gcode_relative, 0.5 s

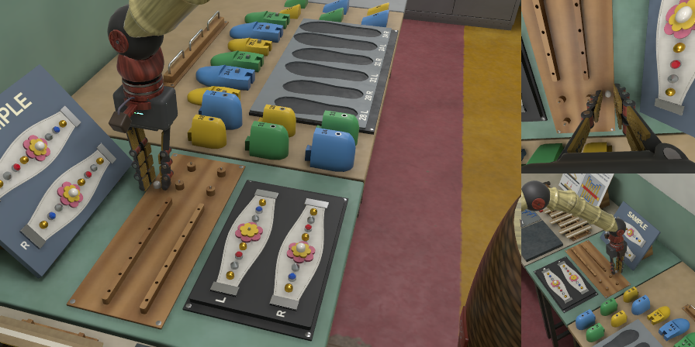R 732 -200 27, 1 0 -100, 100 -5 1, 23. Camera 362 523 651, 19 -77 -62, -97 -23 0

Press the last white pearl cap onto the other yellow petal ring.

G91 G1 X0.0 Y0.0 Z0.0 A0.0 B0.0 C0.0 S0.1
